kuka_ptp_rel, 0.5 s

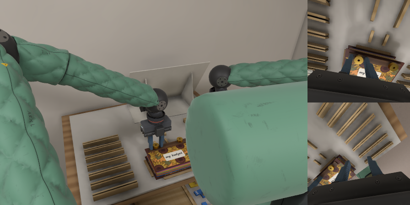R joints 126 64 -122 129 102 -82 89, 588 -309 140, 0 0 -100, -49 -87 0, 50. L joints 123 16 -124 115 112 -58 84, 621 -66 77, -1 0 -100, 2 -100 0, 33. Torso joints 528. Base. Camera -32 198 702, 80 -31 -52, -37 -93 -1

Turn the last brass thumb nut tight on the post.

R: PTP_REL {A1 -0.05, A2 -0.02, A3 -0.02, A4 0.00, A5 -0.05, A6 0.04, A7 0.02}
L: PTP_REL {A1 6.84, A2 -5.36, A3 -7.70, A4 0.05, A5 8.01, A6 8.03, A7 53.20}
